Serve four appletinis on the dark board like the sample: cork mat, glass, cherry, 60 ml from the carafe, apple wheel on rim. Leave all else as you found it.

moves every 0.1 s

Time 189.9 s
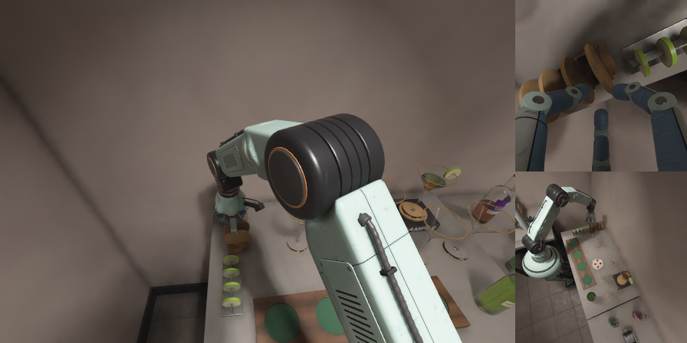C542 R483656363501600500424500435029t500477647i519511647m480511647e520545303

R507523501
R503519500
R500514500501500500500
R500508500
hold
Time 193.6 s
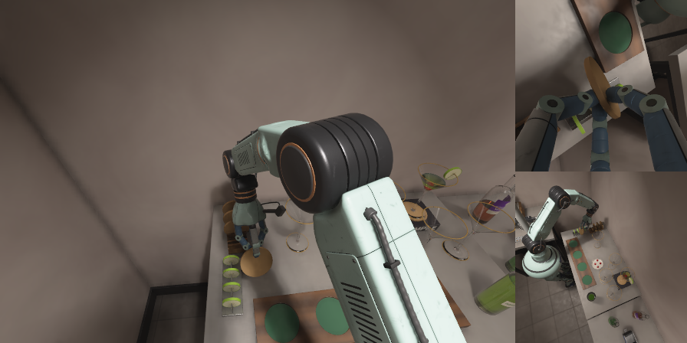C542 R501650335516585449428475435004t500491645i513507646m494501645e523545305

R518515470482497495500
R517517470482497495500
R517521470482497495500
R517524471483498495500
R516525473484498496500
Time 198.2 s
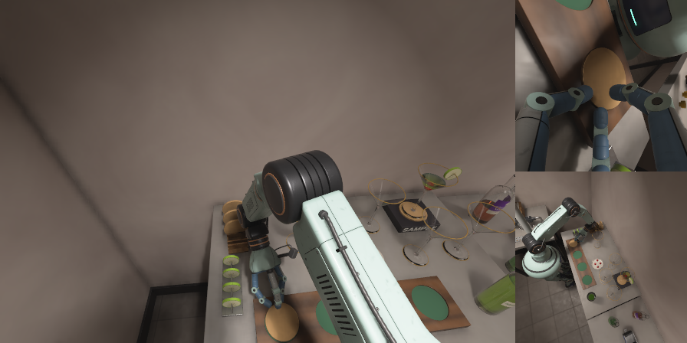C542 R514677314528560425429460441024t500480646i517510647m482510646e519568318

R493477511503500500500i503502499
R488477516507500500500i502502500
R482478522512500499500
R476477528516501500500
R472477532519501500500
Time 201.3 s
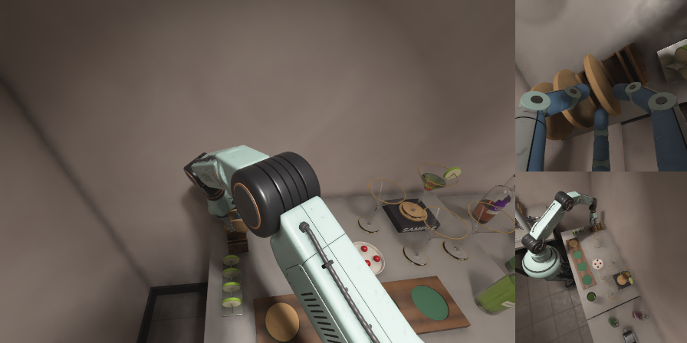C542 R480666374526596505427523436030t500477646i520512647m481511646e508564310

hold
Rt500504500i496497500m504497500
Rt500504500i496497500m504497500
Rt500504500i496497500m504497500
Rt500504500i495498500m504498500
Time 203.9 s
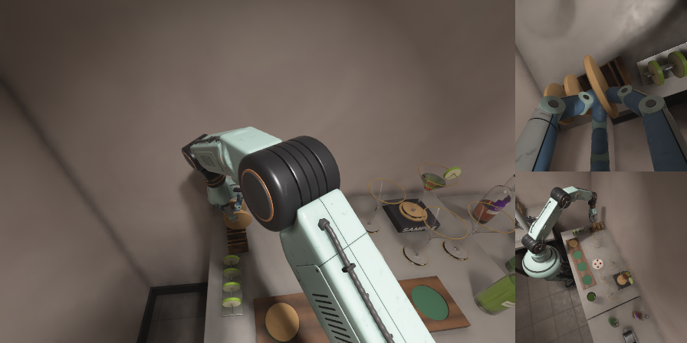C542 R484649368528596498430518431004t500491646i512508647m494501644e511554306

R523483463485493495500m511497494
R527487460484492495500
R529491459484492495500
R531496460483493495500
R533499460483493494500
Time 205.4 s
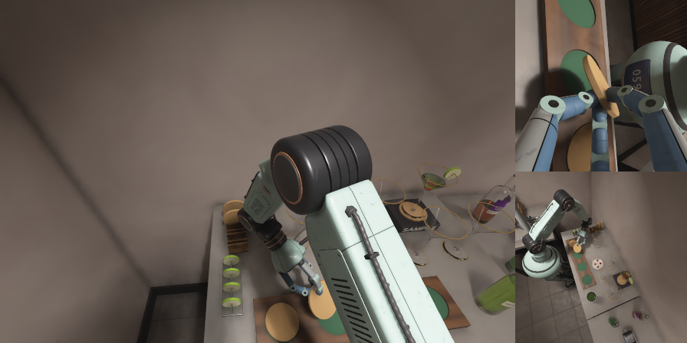C542 R541663315564556446462462416004t500491646i512507647m494501644e522552310

R524519491492496497500
R516513494495497499500
R508506498497498499500
hold
hold
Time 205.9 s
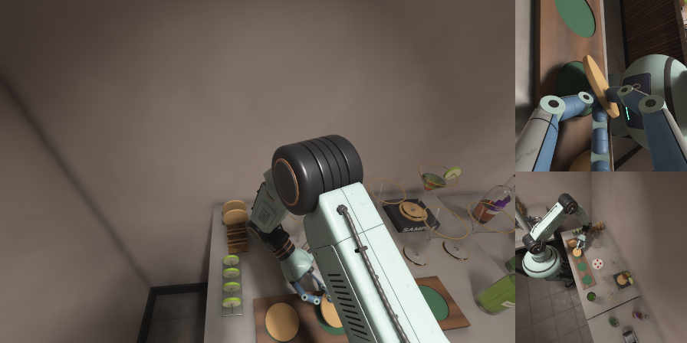C542 R547667313567550445464457417004t500491646i512507647m494501644e522559315

hold
R502505499
R504510497
R504510497
R504507498
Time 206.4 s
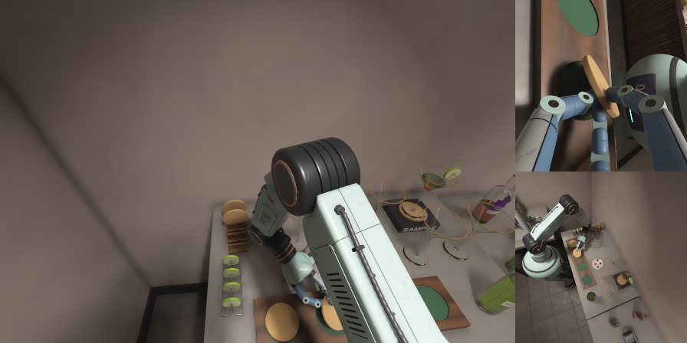C542 R549671312567550445464457417004t500491646i512507647m494501644e522560316

R504505497
R503504497t500507497i489492494m508499496
Rt500502499i496497498m503500499
Rt500499500i501500500m499501500
Rt500497500i503501500m497502500
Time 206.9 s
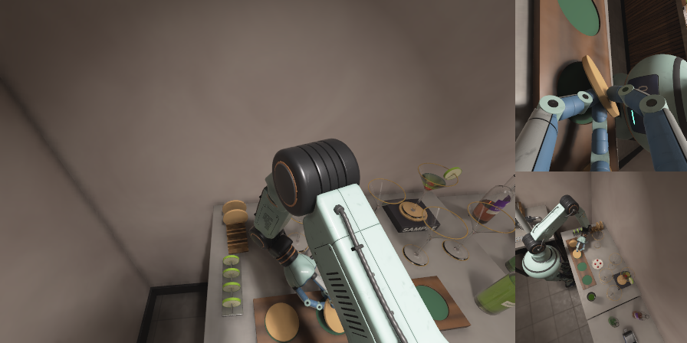C542 R550672311567550445464457417007t500490646i514508648m493502645e523561316

R500500500t500495500i504502500m496503500
Rt500490500i505503499m491507501
Rt500492501i503502499m492506502
Ri500501500
R500501500t500499500i499500500m497502501
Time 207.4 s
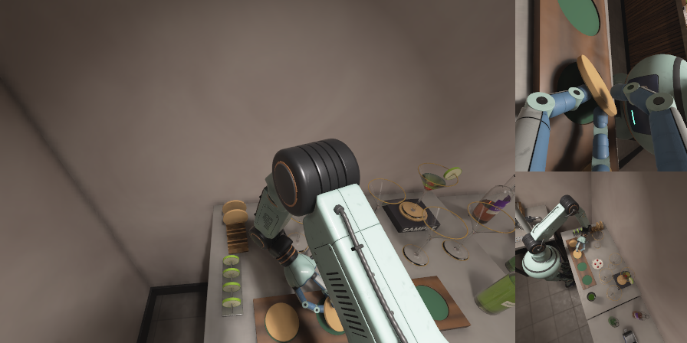C542 R550672311567550445464457417024t500480647i518511647m484509646e522561316

R498505501
R497510503501500501500
R495511504m500501500
R494509506502500502500
R492506507503500504500
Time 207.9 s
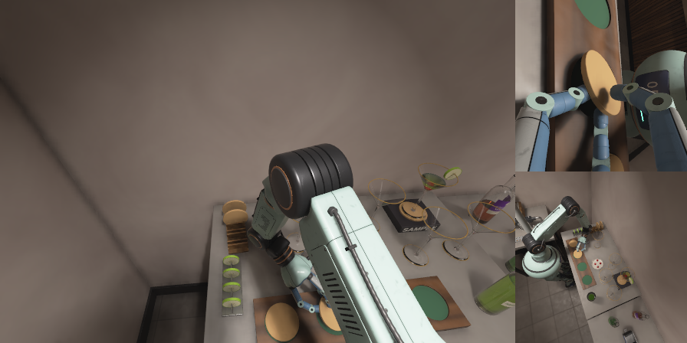C542 R547677314566553446465458416024t500480646i518510647m483510646e521564317

R490502508504500505500
R491500508505500505500
R493500506504500505500
R497501502502500503500
R500502499
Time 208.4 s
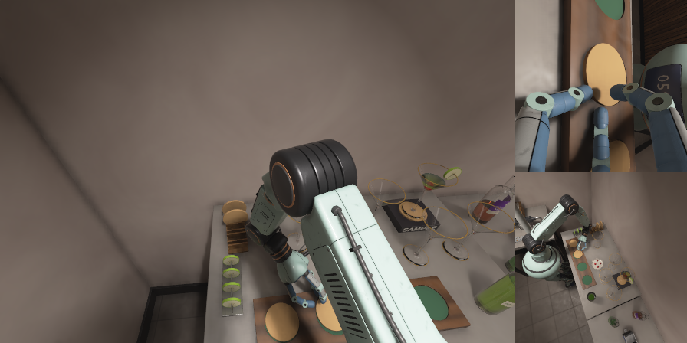C542 R544678316561561449468460414024t500480646i518510647m483510646e521561316

R503501497
R505500496
R504500497
R502500498
hold
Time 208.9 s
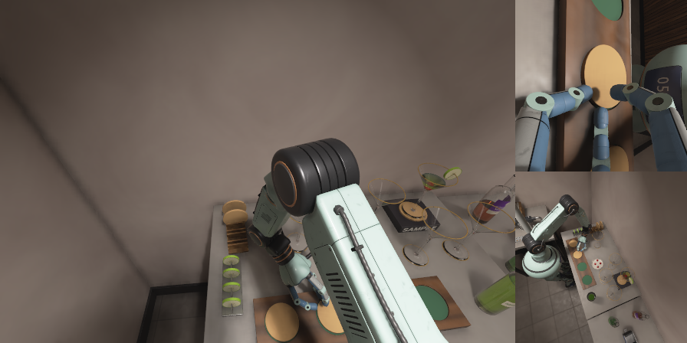C542 R545678315561561449468460414024t500480646i518510647m483510646e522561316

hold
hold
R498492502
R496483504
R498479503502502501500
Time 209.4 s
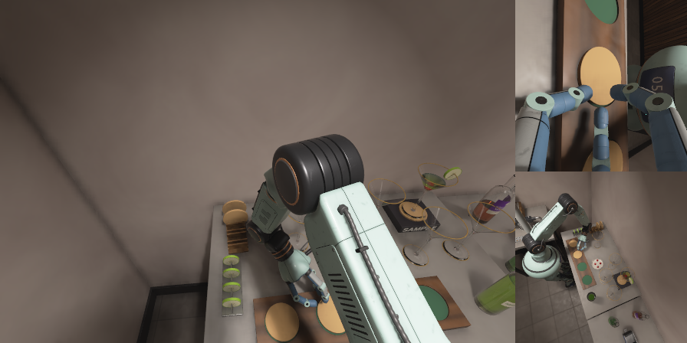C542 R544673316561561450468461414024t500480646i518510647m483510646e523558315

R501481501504504502500
R507484499507506504500
R512487499511509505500
R515489498513511506500
R515491499513511507500
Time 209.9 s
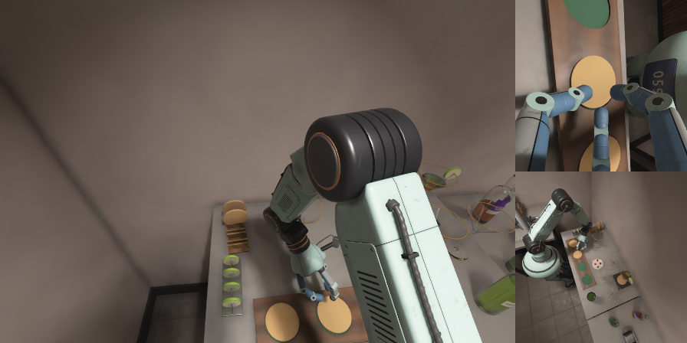C542 R549666315547575453458473413024t500480646i518510647m483510646e532544308

R515493499513511507500
R515495499513512507500
R515498499513512507500
R515501499513512507500
R515503499513511507500
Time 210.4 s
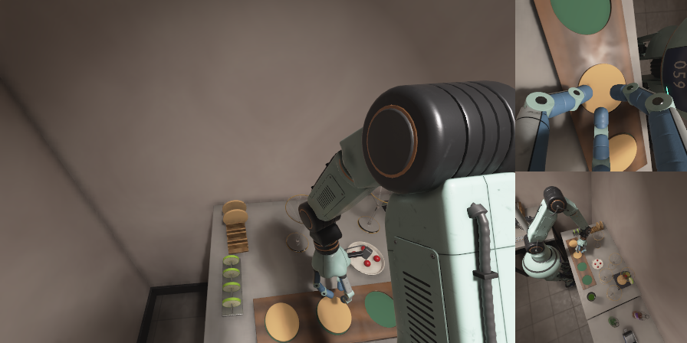C542 R556665315527590465442486420024t500480646i518510647m483510646e545533299

R515505499513511506500
R515507499514511506500
R515508499514511507500
R515509500513512507500
R515510501513511507500
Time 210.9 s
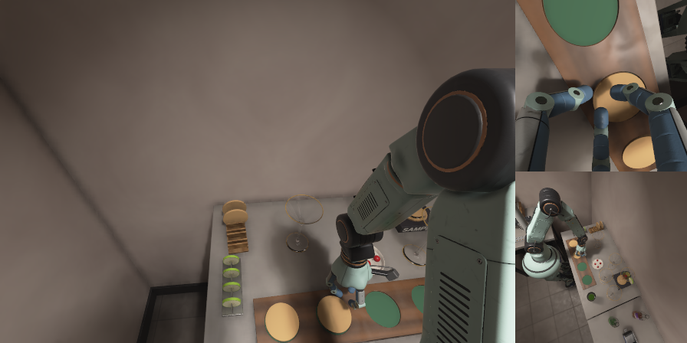C542 R564670316509598485427496432024t500480646i518510647m483510646e555528294

R513510501512510506500
R511509502511509505500
R508507502508507504500
R506504502505505503500
R503502501503502501500
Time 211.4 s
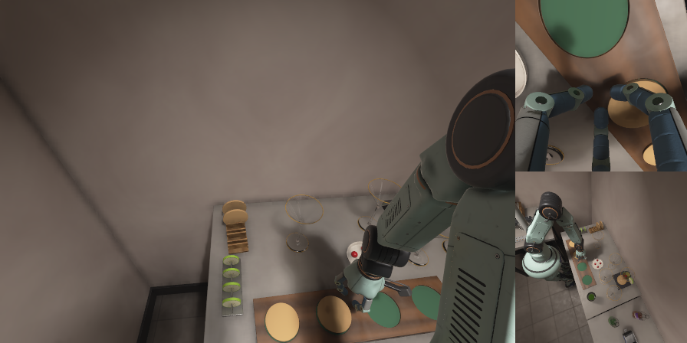C542 R569674317500600500419500442024t500480646i518510647m483510646e562528294

hold
hold
R499508500
R499514500
R498514499
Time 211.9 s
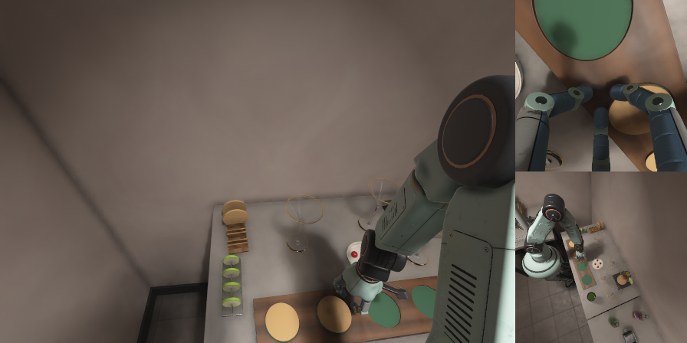C542 R568678317500600500419500442024t500480646i518510647m483510646e563530297

R496509498
R495504496
R495501496
hold
R499500499
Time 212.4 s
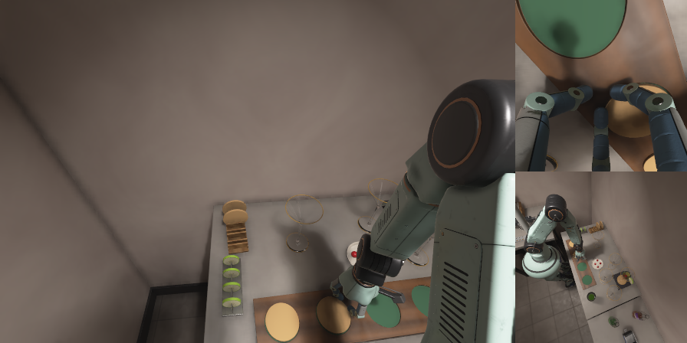C542 R566679316500600501419501442024t500480646i518510647m483510646e562532299

hold
hold
R502491501
R502481504t500497500i502501499m497502500
R498473508
R490470512i502501500
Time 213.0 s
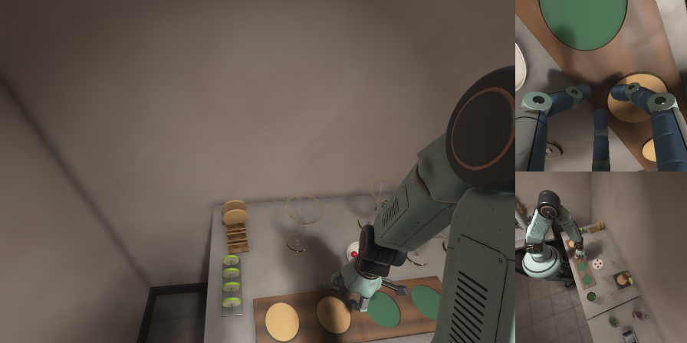C542 R566671318500600501419501442029t500478646i519511646m481511646e561527293

R479467518499500500500
R471465522
R466465522
R463466521
R460470520500499501500
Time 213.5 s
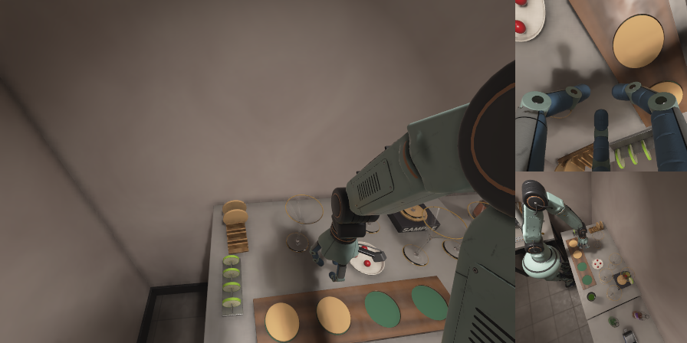C542 R549652329501600500419501442030t500477646i520511647m480512646e552519280

R458473520
R455476521500499501500
R454481521500499501500
R454487522
R454492525500499501500
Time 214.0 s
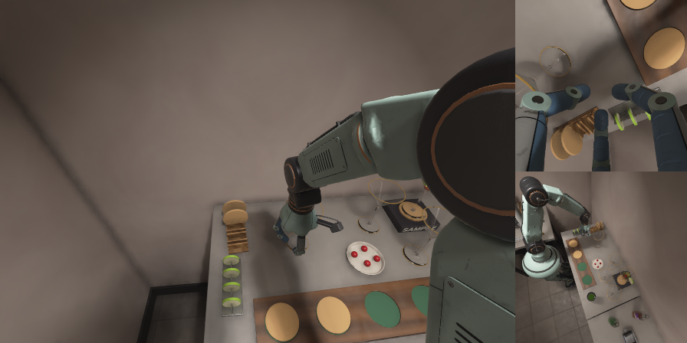C542 R524641340500600500420500440030t500477646i520511647m480512646e544520279

R454497529500498501500
R456501531
R459505535500499500500
R461508537500499500500
R464510539500499501500
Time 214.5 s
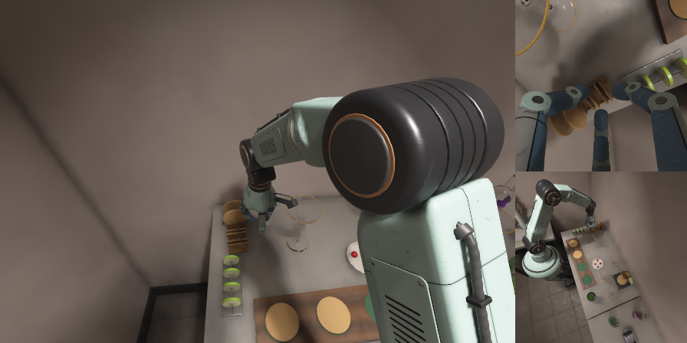C542 R501643358501600499421500438030t500477646i520511647m480512646e533530293

R466512540501498501500
R468514540
R470516540501499501500
R473518539
R477518534501499501500
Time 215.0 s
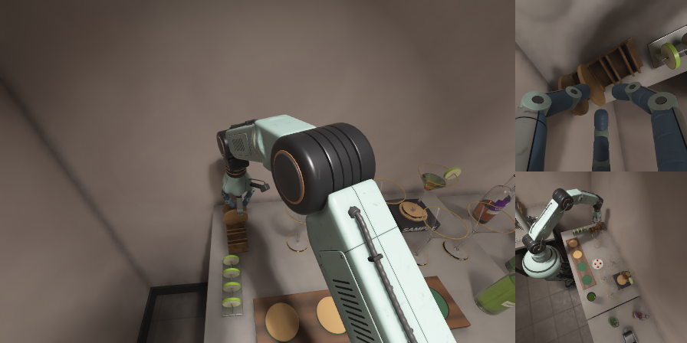C542 R485651379500600499423500437030t500477646i520511647m480512646e522550309

R484515526
R490510517
R495505508
R499501502500499500500
hold
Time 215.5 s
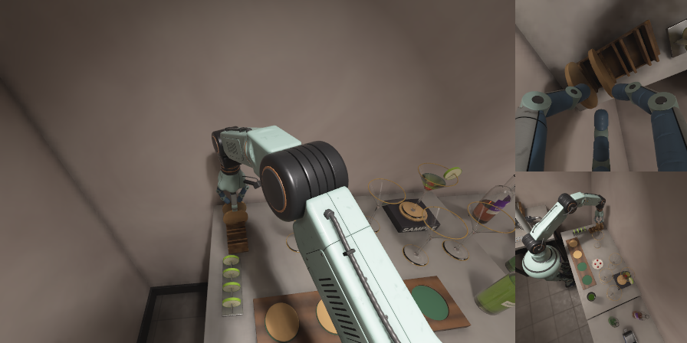C542 R481655385500600499424499435030t500477646i520511647m480512646e518561314

hold
R499507500501500500500
R499514499
R499518499501499500500
R500519499
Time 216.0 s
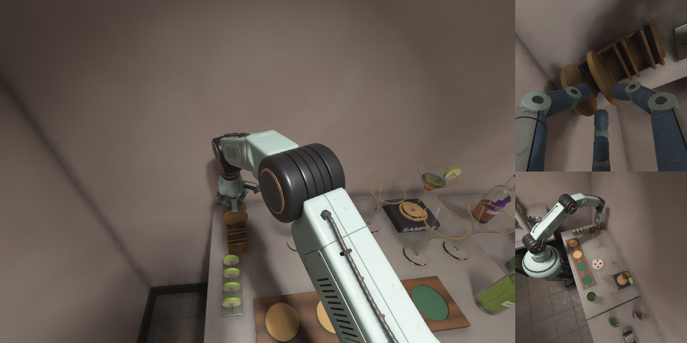C542 R480661385500600500424500435030t500477646i520511647m480512646e517563315

R500517500
R500513500
R500507500
R500502500
hold
Rt500504500i496497500m504498500
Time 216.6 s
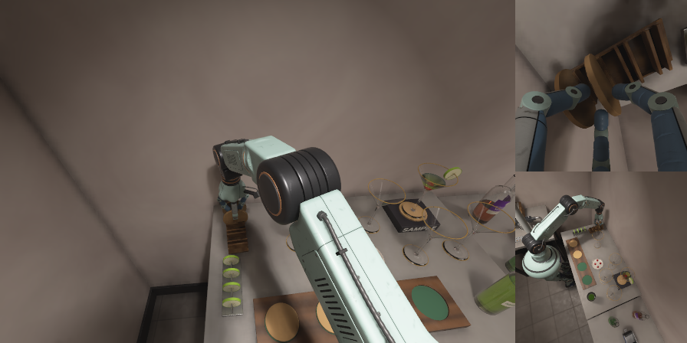C542 R480665385500600501424500435030t500477646i519511647m480512646e517565316

hold
Rt500504500i496497500m504498500
Rt500504500i495498500m504497500
Rt500504500i495498500m504497500
Rt500504500i495498500m504497500
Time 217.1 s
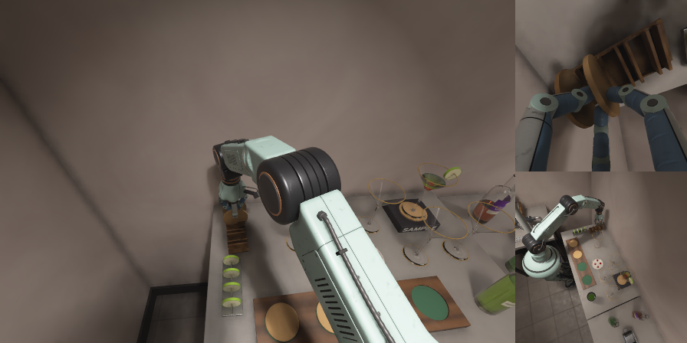C542 R480665385500600501424500435015t500484646i513508647m486508647e517565316

Rt500504500i495497500m504498500
Rt500500501i500499499m505498500
Rt500499500m505498500
Ri500500499m506497500
Rt500504499i495497498m504498498
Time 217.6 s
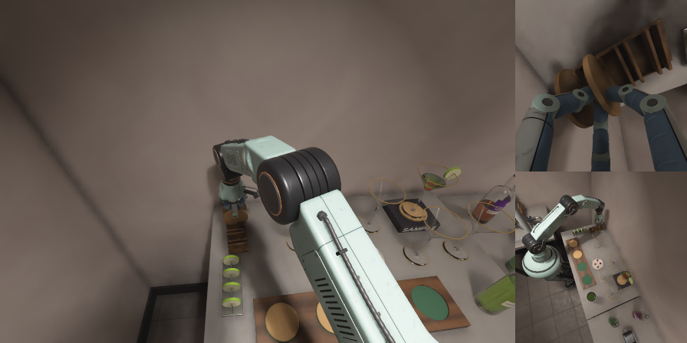C542 R480665385500600501424500435012t500485647i514507647m490505648e517565316

Rt500508497i489494495m508496494
Rt500511495i485492492m512494491
Rt500510495i484492491m513495492
Rt500508496i484491491m510498495
Ri485490491
hold
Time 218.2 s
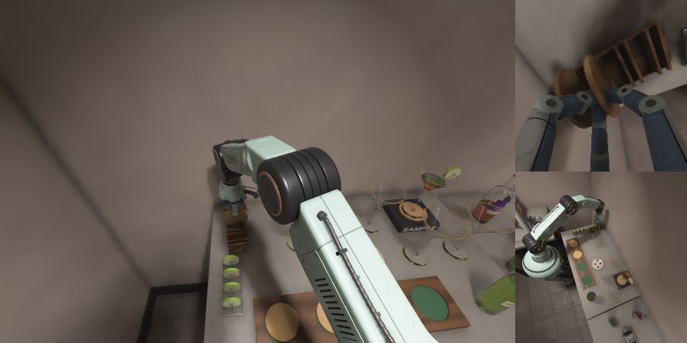C542 R480665385500600500424500435005t500490645i512507647m493501644e517565316

hold
R500491500
R500481500m510500496
R500472499500499500500
R501468497499498499500
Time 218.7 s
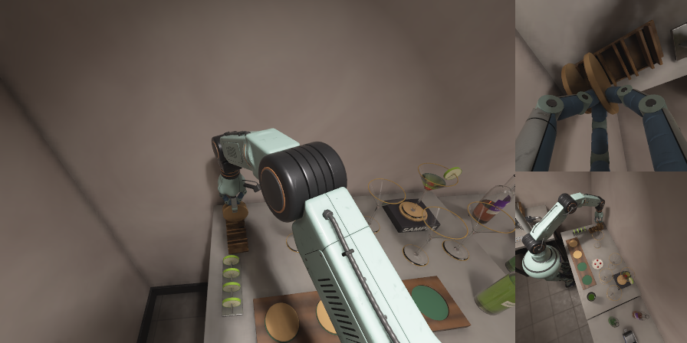C542 R480656385500600500425500434004t500491645i512507647m494501644e517562314

R506473488497496497500
R512480478495494495500
R517483467493491493500
R521484460491488491500i484490491m510502496
R523488457490486490500
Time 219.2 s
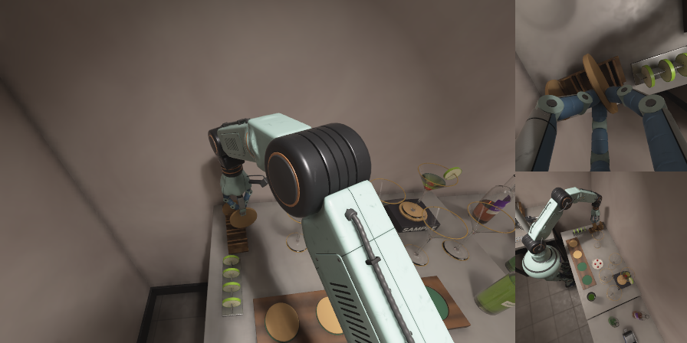C542 R489646369513599490436501423004t500491645i512507647m494501644e520550307

R525492457489486490500
R528495458489487490500
R530497460490487490500i484489490m510502496
R533500462490487490500
R535502463490487490500
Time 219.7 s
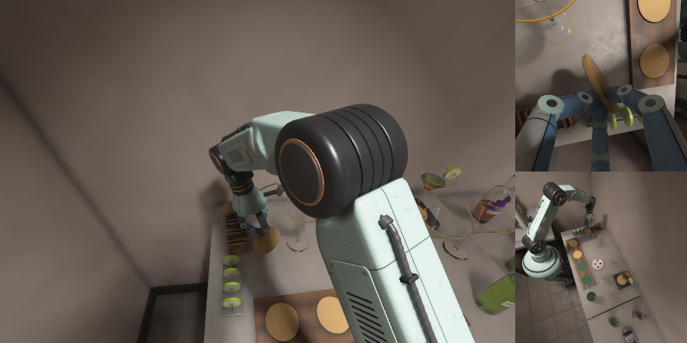C542 R506644347534592479457495410004t500491645i513506647m494502644e522540299

R538503466490487490500i483489489m509503496
R541504469490487490500
R544506471490487490500
R545507473490487490500
R545507476490487490500
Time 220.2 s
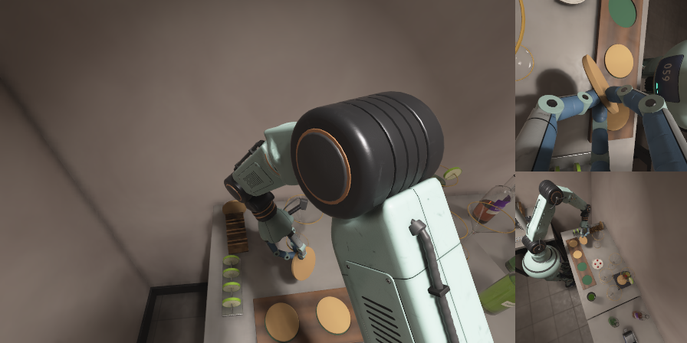C542 R530646331555580475478485404004t500491645i513507647m494502644e526535296

R547509478491488490500
R548511480491488491500
R548513482491488491500t501505497m509504497
R548515483492488491500
R548517483492488492500
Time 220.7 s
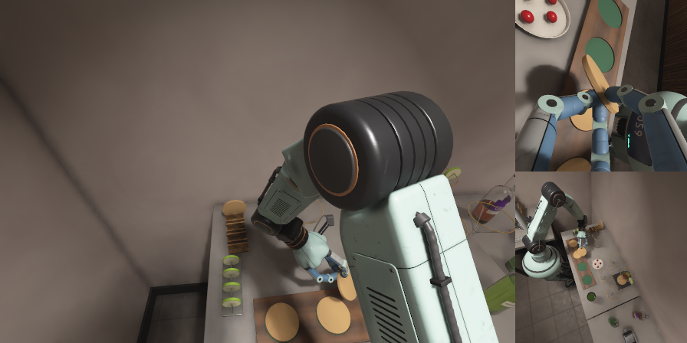C542 R557653321572565478496471404004t500491645i513507647m494502644e530536298

R546520484492489492500
R544523485492489492500i482488488
R539525486493490492500
R534525487494491493500
R524520491496493495500
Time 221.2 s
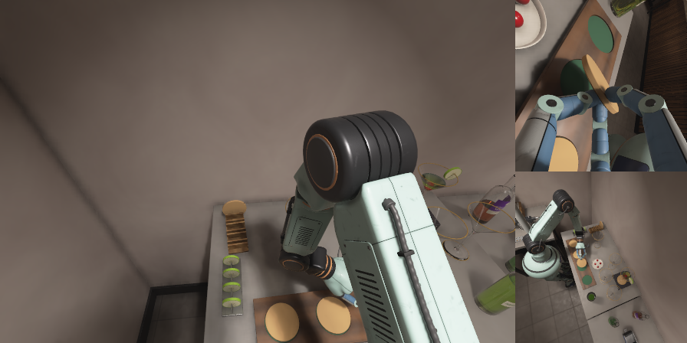C542 R578664314584552484508459409004t500491645i512506647m493502644e532546309

R515513494497495497500
R507507497
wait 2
R500500500
hold
R502505500
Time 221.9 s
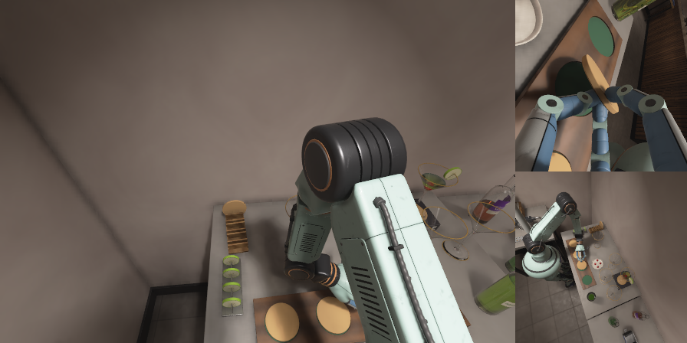C542 R581667313585550486510457410004t500491645i512506647m493502644e532550313

R503509499500499500500
R503509499
R503507500t501505498i482489488m508504498
R504505500
R504503499t501503498i486492491m505501498
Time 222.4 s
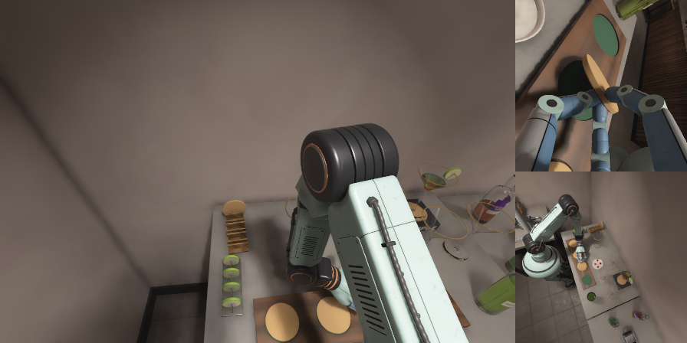C542 R583671313586550486511457410004t500491645i512507647m493502645e533554315

Rt500501499i495497497m502501499
Rt500499500i501500500m499501500
Rt500497500i503501500m497502500
Rt500495500i504502500m496503500
Rt500491501i504503499m491507501
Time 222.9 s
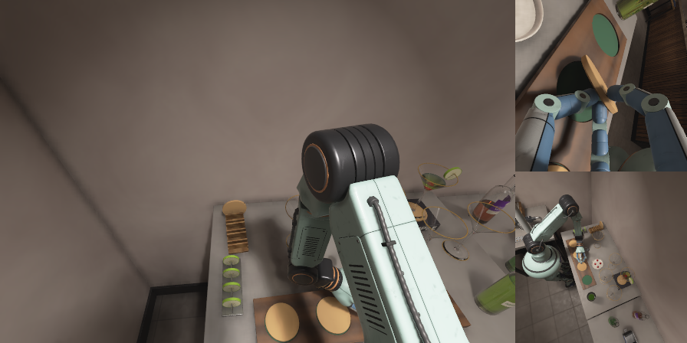C542 R583671313585550486511457410011t500487645i516508647m491503644e533554315

Rt500494502i502502500m492506502
Rt500496501
R500501501m498502501
R498506501t500499500
R496511500
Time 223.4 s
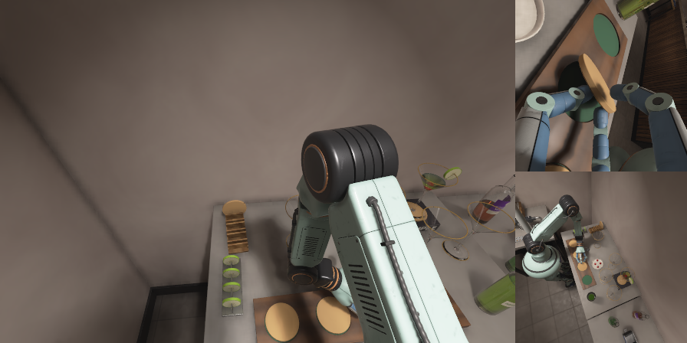C542 R583672313585550486511457410023t500480646i518510647m483509646e532555316

R495513500
R494512501500500502500
R491508502501500505500
R488503502501500507500m499501501
R489500502501500507500
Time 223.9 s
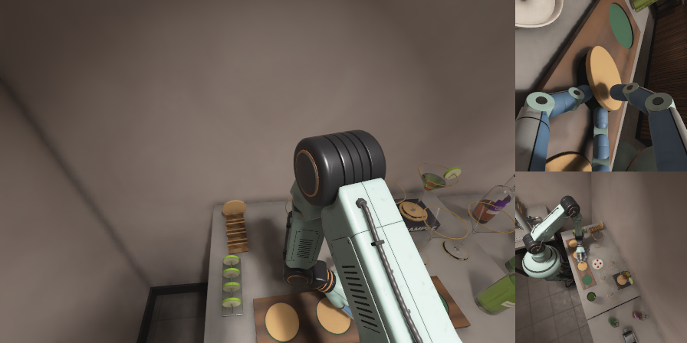C542 R579677314582555487513458410024t500480646i518510647m483509646e530557317

R492500501501500506500
R497501501501500504500
R501502500
R504501499
R506500499
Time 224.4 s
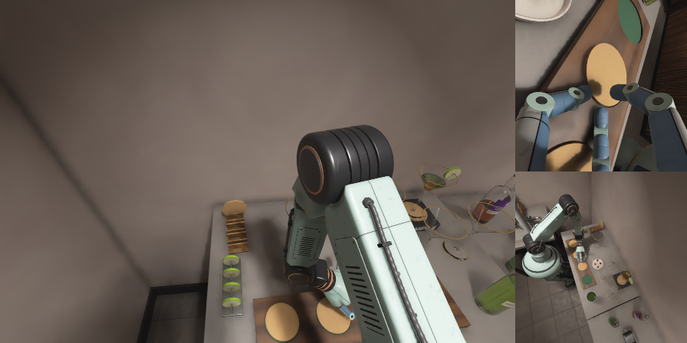C542 R577678314579560487516460410024t500480646i518510647m482510647e531554315

R505500499
R503500499
hold
hold
hold
R497491501
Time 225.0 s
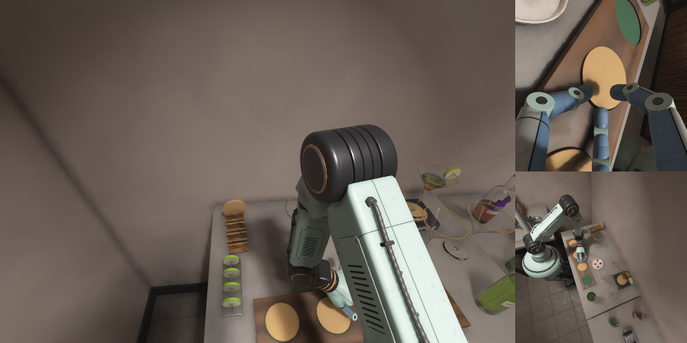C542 R579678314579560487516460410024t500480646i518510647m482510647e532554316

R492482502t500497501i502501500m498502500
R482477503
R472477504500500501500t500497500
R461478507501501502500
R453480510502501503500
